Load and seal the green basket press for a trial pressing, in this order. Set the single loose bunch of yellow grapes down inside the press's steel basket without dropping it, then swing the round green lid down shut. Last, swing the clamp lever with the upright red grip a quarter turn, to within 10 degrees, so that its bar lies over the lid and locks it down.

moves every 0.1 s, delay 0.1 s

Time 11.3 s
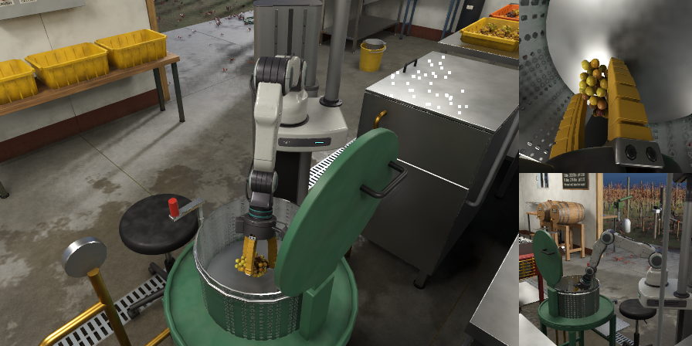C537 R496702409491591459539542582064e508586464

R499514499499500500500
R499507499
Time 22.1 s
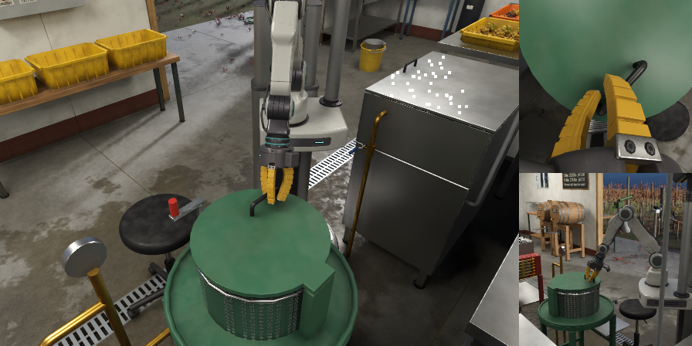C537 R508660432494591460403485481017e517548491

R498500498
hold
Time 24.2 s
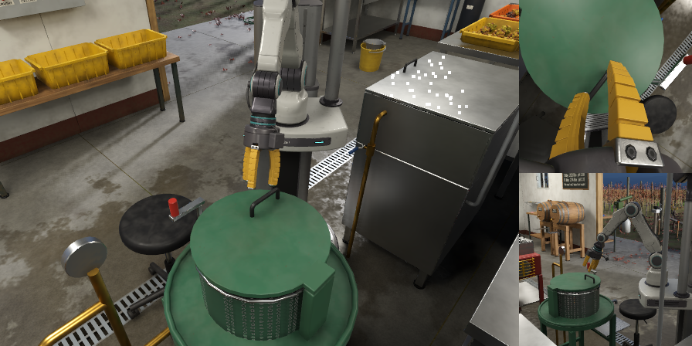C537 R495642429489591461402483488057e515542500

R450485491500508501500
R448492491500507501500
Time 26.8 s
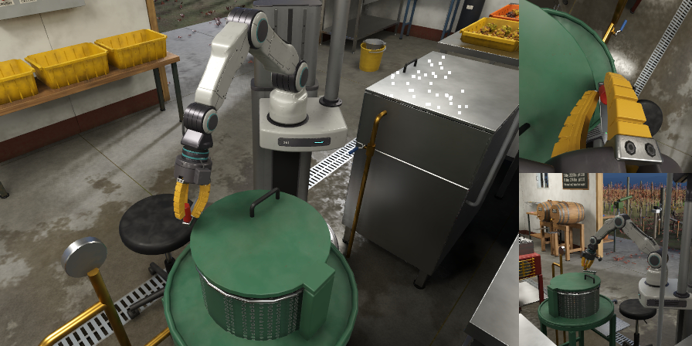C537 R452656415480591464402479502022e492563484

R531500503500496500500
R531500508500497499500
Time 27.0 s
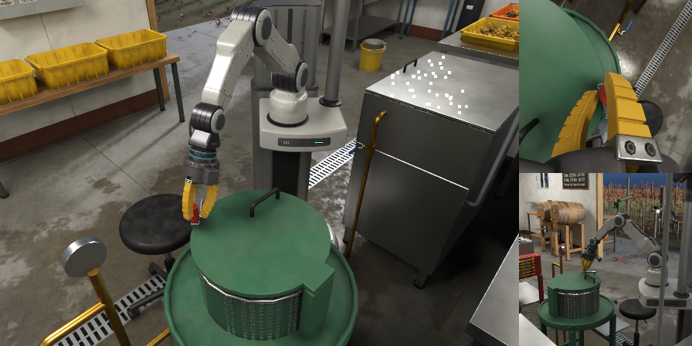C537 R457656415481591464402479499022e494561484

R528500512500498499500
R522499513500498500500
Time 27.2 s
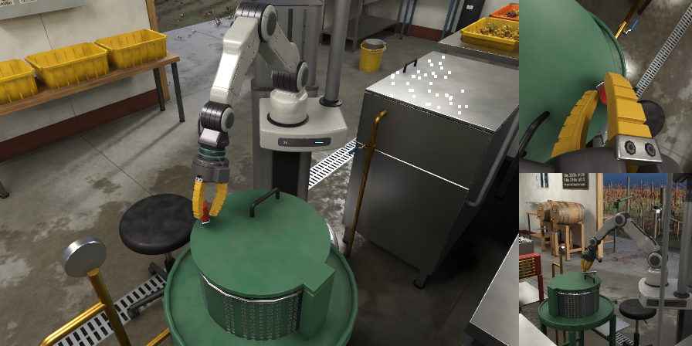C537 R465656416482591464402479495022e497559485

R517500513
R511500510500500499500
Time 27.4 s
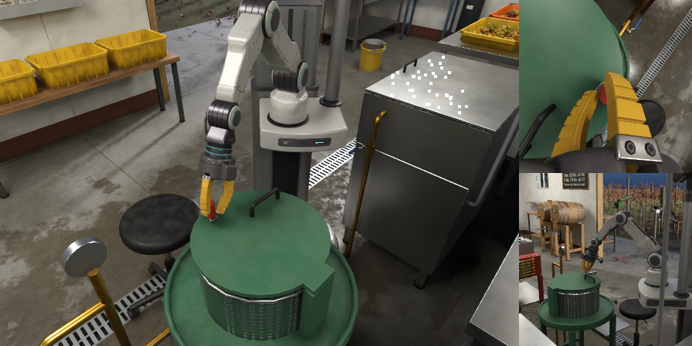C537 R468656418483591463402479493022e499557486

hold
hold
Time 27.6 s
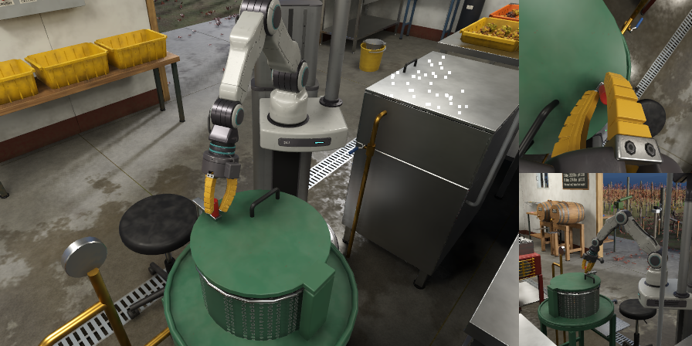C537 R470656420483591463402479493022e500556487

hold
hold
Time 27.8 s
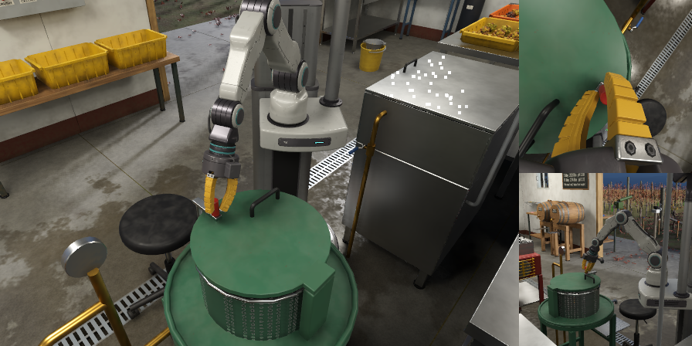C537 R470656420483592463402479493022e500556487

hold
R501500502500500500521
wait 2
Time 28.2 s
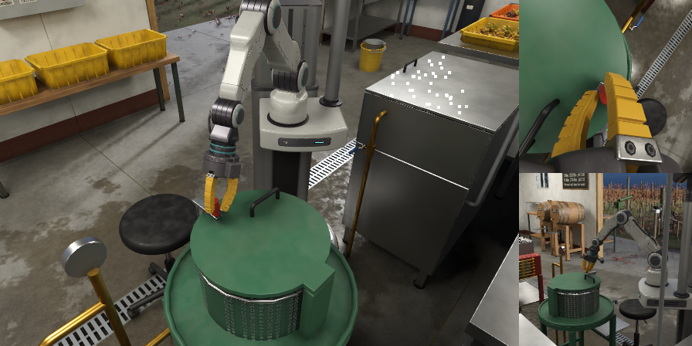C537 R470656420483592464402480493022e500556487

hold
hold
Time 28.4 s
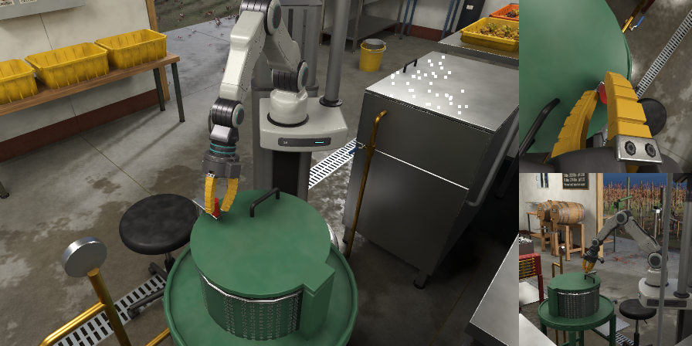C537 R470656420484592464402480493029e500556487

hold
R501494501500501500540
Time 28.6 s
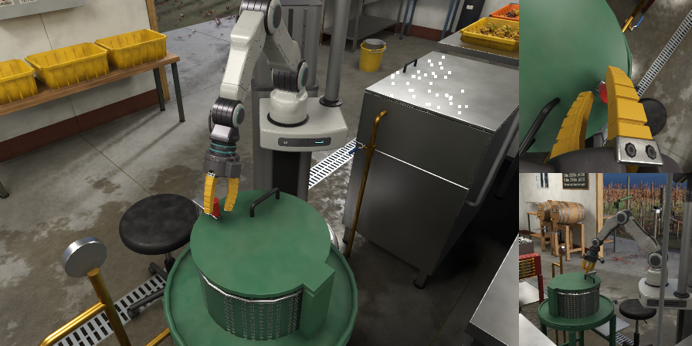C537 R470656421483592464402480493045e500555487

R503476506500501500540
R505459510500500500540
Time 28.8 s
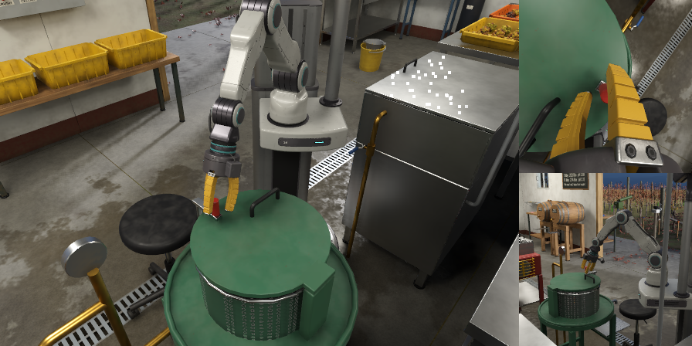C537 R470656421483592464402480493048e501555488

R505449512500500500540
R505450511
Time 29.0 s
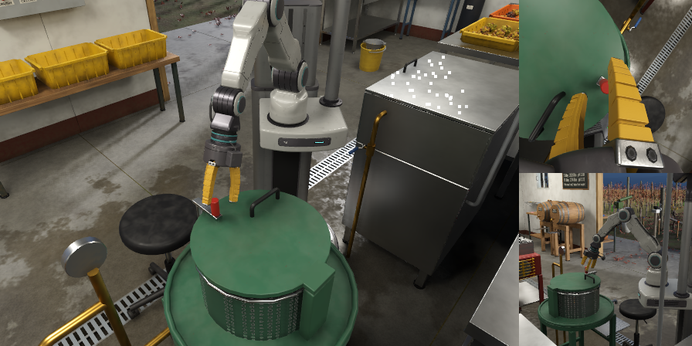C537 R471650422483592463402480494065e503550493

R504457509
R502469506
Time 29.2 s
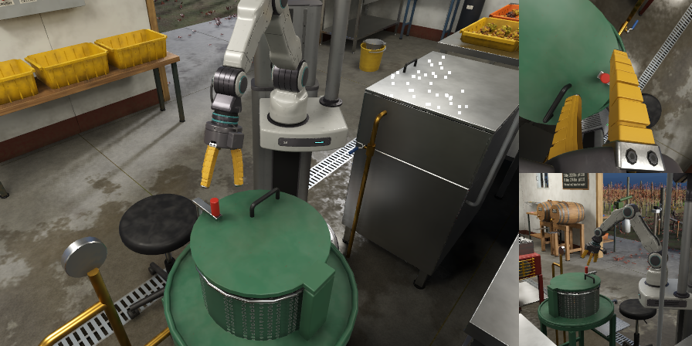C537 R472639425483591463402480494081e506545499

R501484503
hold
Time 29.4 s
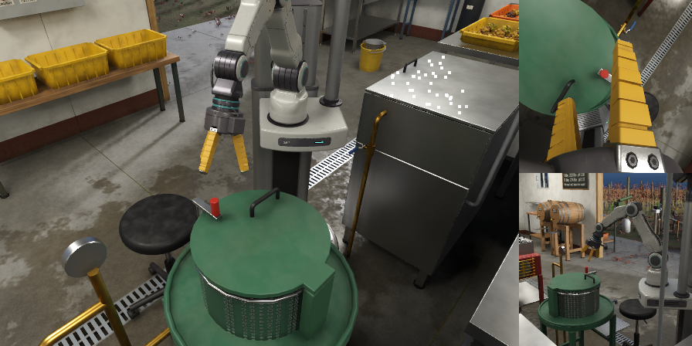C537 R473629427483592463402480494100e507542503

hold
hold
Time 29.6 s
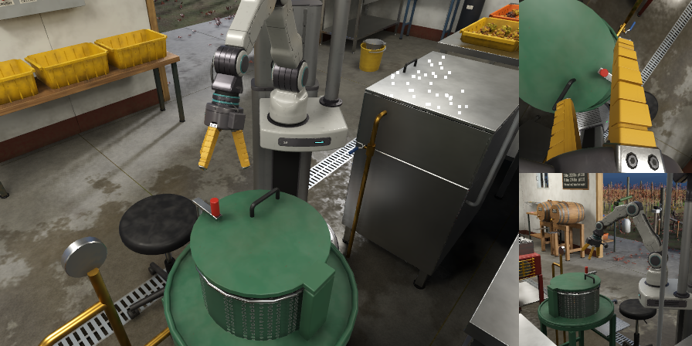C537 R473627427483592464402480494101e508542503

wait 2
R501501499
hold
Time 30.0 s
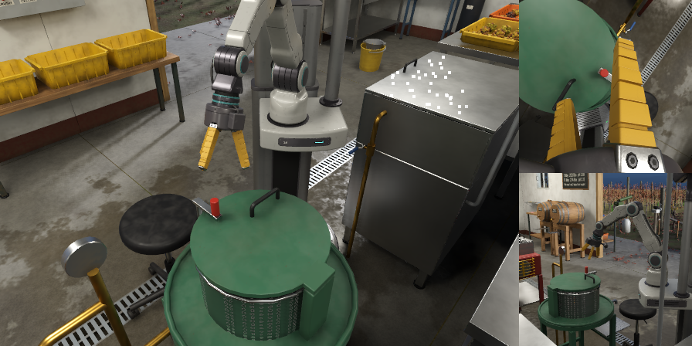C537 R473628427483592464402480494101e508542503

R500501500
hold
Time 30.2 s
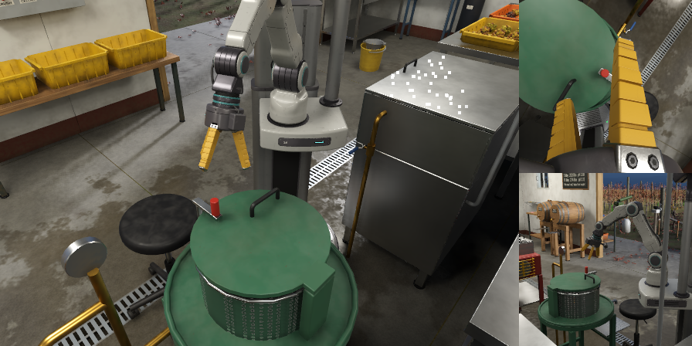C537 R473628427484592464402480494101e508542503

hold
hold
